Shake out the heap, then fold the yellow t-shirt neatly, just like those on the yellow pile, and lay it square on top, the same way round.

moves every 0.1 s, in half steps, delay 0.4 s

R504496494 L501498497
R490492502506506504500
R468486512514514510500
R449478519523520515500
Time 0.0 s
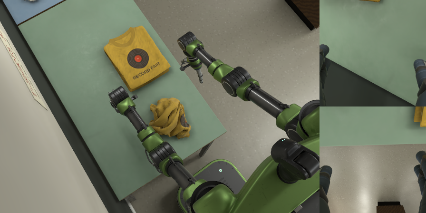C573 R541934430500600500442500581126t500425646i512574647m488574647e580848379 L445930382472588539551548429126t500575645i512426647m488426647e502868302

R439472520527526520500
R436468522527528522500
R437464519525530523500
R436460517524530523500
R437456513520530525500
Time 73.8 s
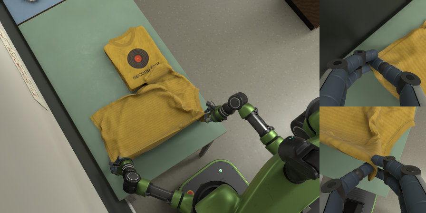C573 R559935367466591524556500583000t500491645i512507647m488507647e639878301 L439942303445582514525500597000t500503644i512499645m488494647e544879249

R537544444495500491500 L535540446499500496500
R537544444495500491500 L534538447499500496500
R537538444495500493500 L535532446
R537532444496500495500 L535526446
R538526443496500495500 L537522444
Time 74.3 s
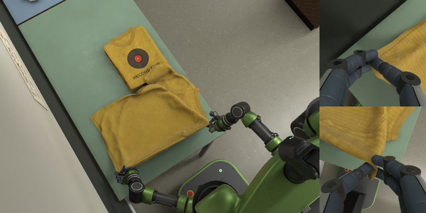C573 R566945356471594520556500583000t500492645i512507647m488507647e645876295 L446950293447584513525500597000t500503644i512499645m488494647e551879248

R538524443 L535518444
R538524443497500497500 L537518444
R536524442497500497500 L535518444
R538524441 L537520444
R535522444499500496500 L534518447
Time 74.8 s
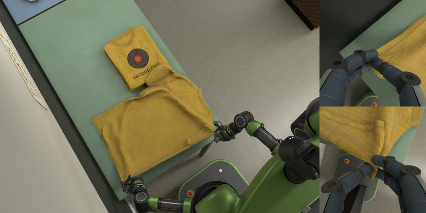C573 R573952345476596517556500583000t500492645i512507647m488507647e652873290 L453956282449585513525500597000t500503644i512499645m488494647e557878249

R526516460499500496500 L525512463
L516506479
L505502492
hold
hold
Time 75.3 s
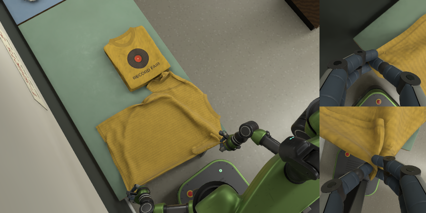C573 R580957333478596515556500583000t500492645i512507647m488507647e660869286 L460960271448585514525500597000t500503644i512499645m488494647e562877253

hold
hold
L500500500
R500502500 L498500501
hold
hold
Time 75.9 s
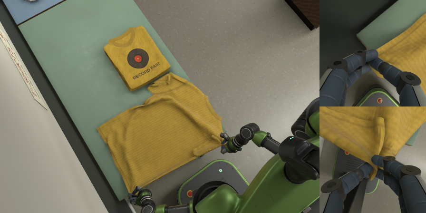C573 R582958332479597515556500583000t500492645i512507647m488507647e662868286 L461960269449585513525500597000t500503644i512499645m488494647e563877254

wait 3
R498500511 L496500508
R494500524499500498500 L491498516
R492502535 L487498522
R489502538497500497500 L484498525
R485504540 L483498528
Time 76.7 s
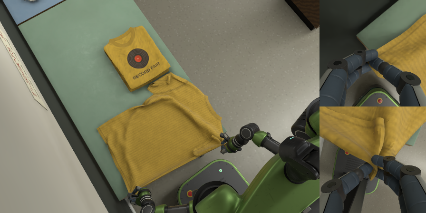C573 R581958332479597515556500583000t500492645i512507647m488507647e662869286 L461961269448585513525500597000t500503644i512499645m488494647e562877254

R479502542 L481500530
R477504543499500496500 L482500532
R476504543 L480502533
R476504543499500496500 L480502533
R476504543 L480502533
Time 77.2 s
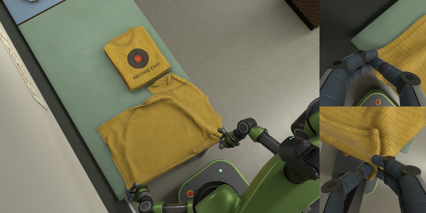C573 R579959339480597513556500583000t500492645i512507647m488507647e655871287 L458960274449585513525500597000t500503644i512499645m488494647e561877252

R476502543 L482502532
R474504544499500498500 L480502533
R476506543499500496500 L482506532
R476510543 L482510532
R476512543499500496500 L482512532
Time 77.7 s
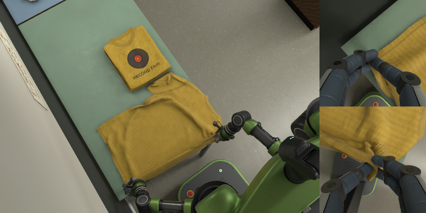C573 R574960348482598512556500583000t500492645i512507647m488507647e648875293 L454961281449585513525500597000t500503644i512499645m488494647e557878250

R473514542 L482514532
R475514541497500499500 L482514532
R475514541497500499500 L482514532
R475514541 L482514532
R475514541499500496500 L482514532
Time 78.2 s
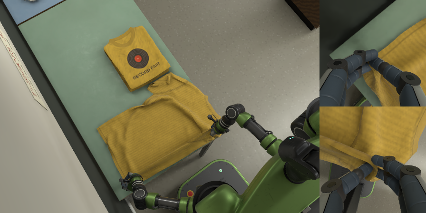C573 R569962356484598512556499583000t500492645i512507647m488507647e641878301 L450963287449585513525500597000t500503644i512499645m488494647e552879249

R476516539 L485516529
R479518536499500496500 L486516526
R482520532 L488518524
R481520530499500498500 L488518524
R481520530499500498500 L487520522
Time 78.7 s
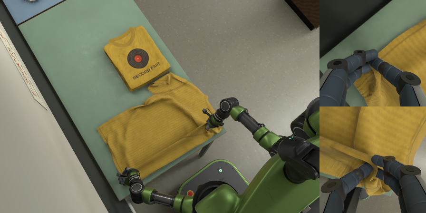C573 R564965365485598510556500583000t500492645i512507647m488507647e633879310 L446966294449585513525500597000t500503644i512499645m488494647e545879249

R481522530497500499500 L489520521
R482522532497500499500 L487520522
R483520530499500498500 L489518521
R489514521499500498500 L491512516
hold
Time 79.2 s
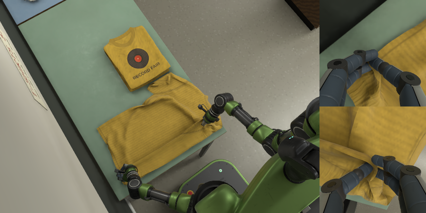C573 R559970372487599509556500583000t500492645i512507647m488507647e625879320 L443970300448585513525500597000t500503644i512499645m488494647e538880251

hold
hold
hold
hold
hold
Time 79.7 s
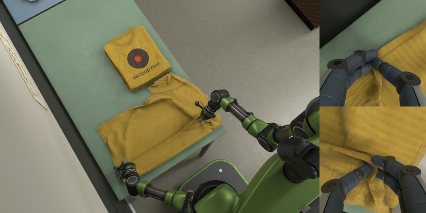C573 R556972376488599508556500583000t500492645i512507647m488507647e621879325 L441973303449585513525500597000t500503644i512499645m488494647e534880253

R502502499t500520489i500483491m500483491 L502502499t500483490i500510494m500516492
Rt500507495i500496496m500496496 L502504499t500498496i500498498m500503496
R502502499t500490500i500511499m500511499 Lt500515501i500487501m500489499
Rt500485501i500516500m500516500 Lt500516501i500481502m500484500
Rt500483501i500517500m500517500 Lt500522503i500481503m500482501
Rt500490500i500510500m500510500 Lt500513501m500490501
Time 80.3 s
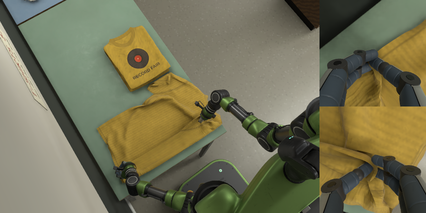C573 R557973376488599508556500583000t500492645i512507647m488507647e621879326 L441973303449585513525500597000t500503644i512499645m488494647e534879253

Rt500496500i500504500m500504500 Lt500506500i500494500
Rt500500501 Lt500501500
Rt500501500i500499500
Rt500501500i500499500
hold
